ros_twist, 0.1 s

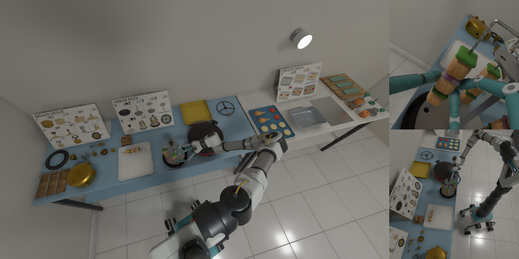R 466 -133 132, 23 89 -39, 97 -24 2, 17, tips 0 -27 200, 4 6 197, -8 6 197. Base. Camera 37 -46 1133, 46 -27 -85, -50 -86 0

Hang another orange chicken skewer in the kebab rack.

twist: {linear: {x: -0.003, y: -0.003, z: -0.026}, angular: {x: 0.00, y: 0.00, z: 0.00}}
gripper: {position: 0.002}
thumb: {thumb_x: 0.000, thumb_y: 0.000, thumb_z: 0.000}
index: {index_x: 0.000, index_y: 0.000, index_z: 0.000}
middle: {middle_x: 0.000, middle_y: 0.000, middle_z: 0.000}
cmd_vel: {linear: {x: 0.000, y: 0.000}, angular: {z: 0.00}}
